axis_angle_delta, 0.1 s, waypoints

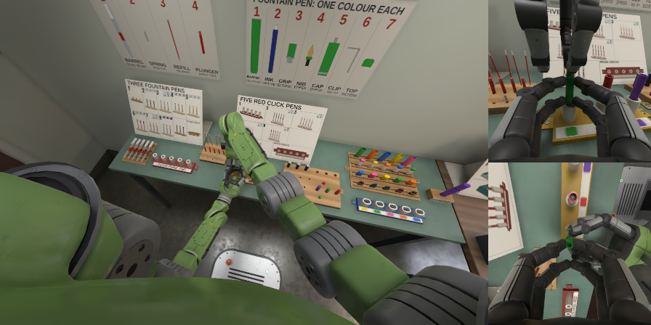R 525 153 101, 0 0 -100, -100 -8 0, 6, tips 18 -10 146, 18 11 145, -18 7 144, -18 -5 144. L 517 136 55, 99 -15 -2, -15 -99 0, 8, tips 18 12 146, 18 -12 145, -18 -12 146, -18 12 146. Base. Camera 99 16 835, 51 11 -86, 22 -98 0

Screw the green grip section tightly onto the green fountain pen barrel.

right position: 0.8 -0.2 0.0; rotation: 0.00 0.00 -1.00 28.4; gripper: 0.0; thumb: 0.0 0.9 -0.4; index: 0.0 -1.2 -0.5; middle: 0.0 -0.7 -0.3; ring: 0.0 0.7 -0.3
left position: 0.1 0.0 0.0; rotation: 0.36 0.77 -0.52 0.6; gripper: 0.0; thumb: 0.0 -0.4 -0.2; index: 0.0 0.7 -0.3; middle: 0.0 0.6 -0.3; ring: 0.0 -0.9 -0.4
base: 0.0 0.0 0.0
